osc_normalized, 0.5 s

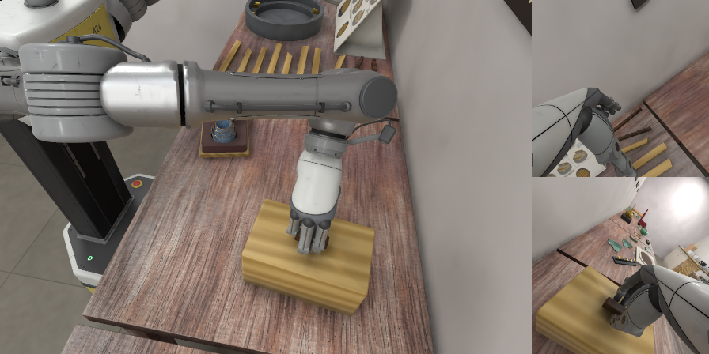R 714 -324 128, 0 -3 -100, -9 -100 3, 23, tips 15 31 134, 25 71 135, 7 70 135, -11 44 71. L 623 280 306, 3 0 -100, -100 0 -3, 104, tips 9 10 133, 25 -112 135, 6 -113 135, -11 -113 131. Camera 682 -624 608, -12 64 -76, 98 22 3

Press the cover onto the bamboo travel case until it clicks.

[-0.002, 0.000, -0.009, 0.000, 0.000, 0.000, 0.73, 0.003, 0.004, 0.000, 0.007, -0.012, 0.001, 0.001, -0.017, -0.002, 0.000, 0.000, 0.000, 0.000, 0.000, 0.000, 0.000, 0.000, 0.000, -1.00, 0.000, 0.000, 0.000, 0.000, 0.000, 0.000, 0.000, 0.000, 0.000, 0.000, 0.000, 0.000]
